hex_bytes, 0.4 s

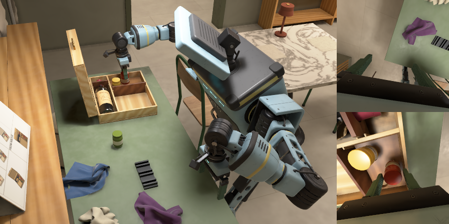R -203 1117 1731, 8 100 2, -30 1 95, 54. L 168 908 786, 0 100 0, -43 0 90, 110. Base. Camera 1192, 2 62 78, 100 -3 0

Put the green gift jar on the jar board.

7D17BE5698008008007B8800800800800800800000800800800
